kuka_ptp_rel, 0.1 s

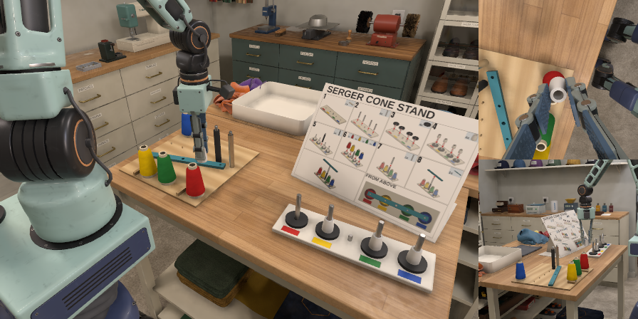R joints -40 14 -40 131 15 39 50, 375 22 175, 0 1 -100, -87 -49 0, 24. Torso joints 408. Base. Camera -137 -479 597, 67 50 -54, 58 -81 -3

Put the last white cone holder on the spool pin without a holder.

PTP_REL {A1 2.64, A2 1.41, A3 -1.64, A4 -1.29, A5 1.73, A6 0.74, A7 -5.30}
GRIP(14.3)
